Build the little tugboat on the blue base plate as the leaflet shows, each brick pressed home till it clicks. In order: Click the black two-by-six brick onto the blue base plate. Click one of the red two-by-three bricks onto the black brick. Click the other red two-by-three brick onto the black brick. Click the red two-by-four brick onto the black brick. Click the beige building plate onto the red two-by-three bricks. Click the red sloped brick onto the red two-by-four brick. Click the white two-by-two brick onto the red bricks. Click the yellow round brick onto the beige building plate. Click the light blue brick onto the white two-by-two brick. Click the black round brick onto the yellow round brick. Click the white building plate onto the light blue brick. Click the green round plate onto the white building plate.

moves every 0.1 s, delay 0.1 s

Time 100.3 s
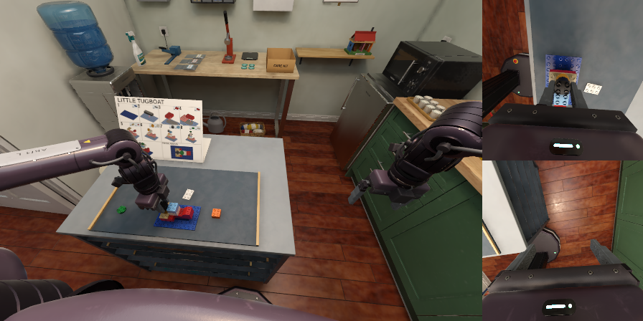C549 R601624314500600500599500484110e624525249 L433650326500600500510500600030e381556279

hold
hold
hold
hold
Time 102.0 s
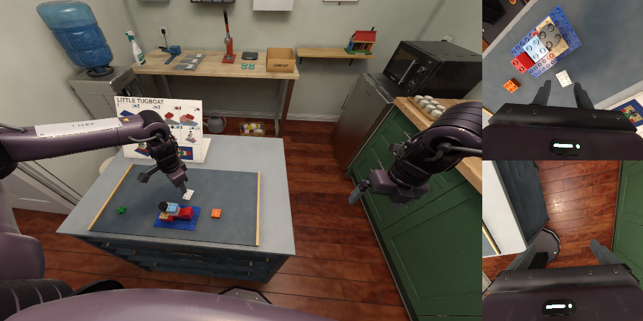C549 R601624314500600500599500484110e623525249 L444651346500600499426500567046e396553298

L505525508501471500500
L502519504501478499500
L500511501500488499500
L500504500500496500500
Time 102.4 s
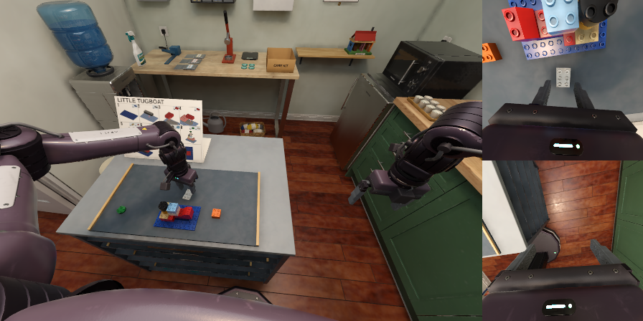C549 R601624314500600500599500484110e624525249 L446662350500600500405500533046e400560302

hold
hold
hold
L500507499
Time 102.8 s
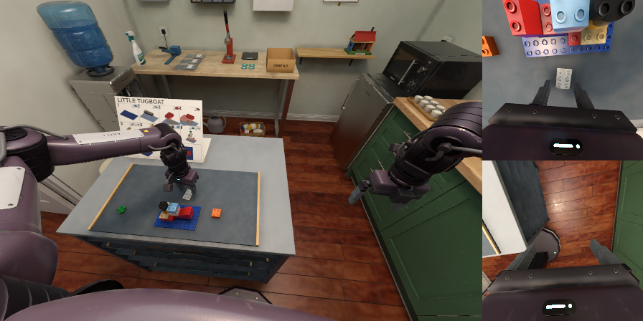C549 R601624314500600500599500484110e624525249 L447664350500600500403500526046e401561303

L499514500
L499512500
L500507499500500500460
L500503498500500500460
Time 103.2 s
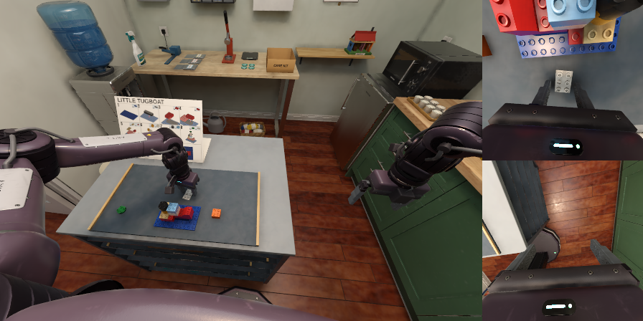C549 R601624314500600500599500484110e624525249 L447669351500600500403500526046e402563304

L500500498501500500460
hold
L499499499500500500464
hold
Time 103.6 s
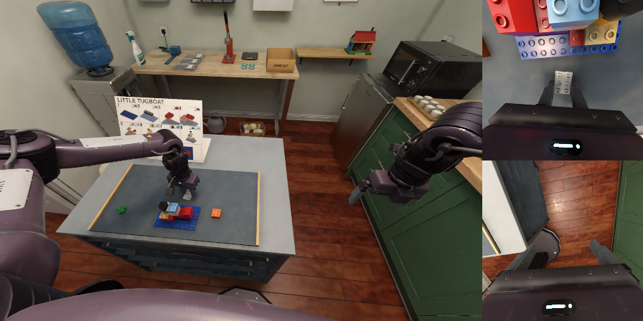C549 R601624314500600500599500484110e624525249 L447670351500600500403500526031e402563304

L500499500
L500495499
L500489499500498500500
L499482498500490500500
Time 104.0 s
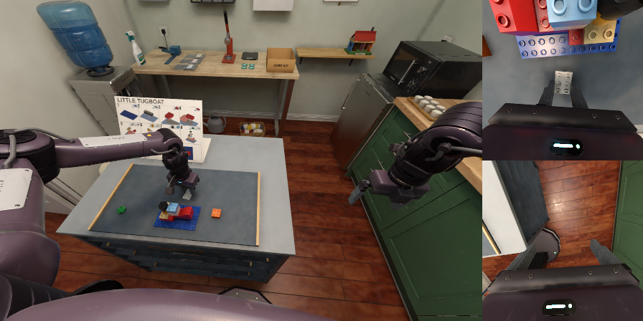C549 R601624314500600500599500484110e624525249 L446668350500600500403500525031e402563303

L500477496500481500500
L498474493500473500500
L498471490500467500500
L497471486500465500500
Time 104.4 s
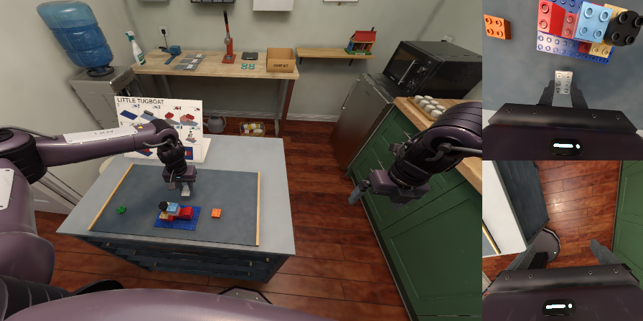C549 R601624314500600500599500484110e624525249 L446658349500600500400500492031e399560301

L496473483500464500500
Re499500504 L496476480500464500500e490487490
L496479477499464500500e492481490
L495483474499464500500e489484487
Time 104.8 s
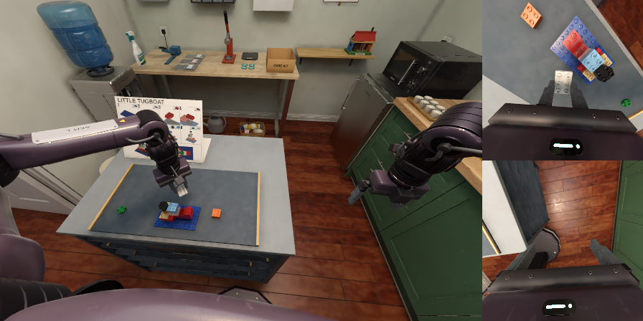C549 R601624314500600500599500484110e624525249 L445647341500600501419500441031e393557295

L495487471499464500500e488490485
L495492472500464500500e489497485
L495498474500465500500e490502486
L496504481499470500500
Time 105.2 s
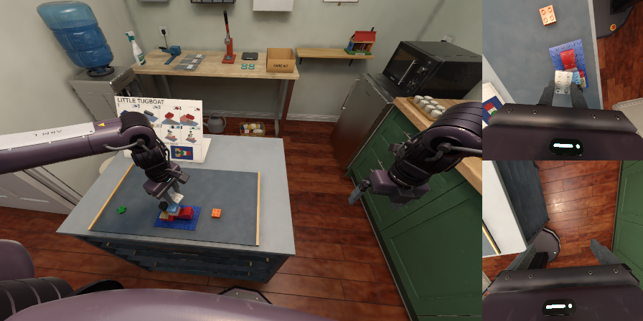C549 R601624314500600500599500484110e624525249 L443642329500600501463500407031e387552288

L498507488499477500500
L499506493500487500500
L500503497
L500501498
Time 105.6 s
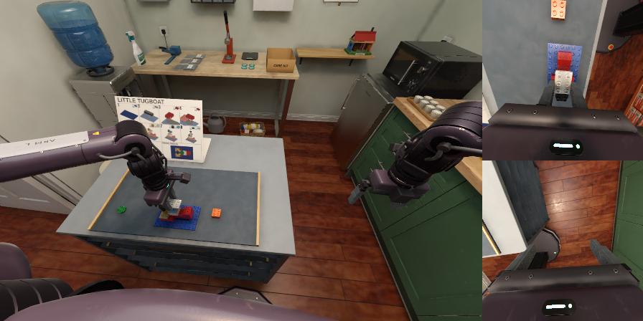C549 R601624314500600500599500484110e624525249 L442644325500600500490500401031e385554284

hold
hold
hold
L499503499
L499506499
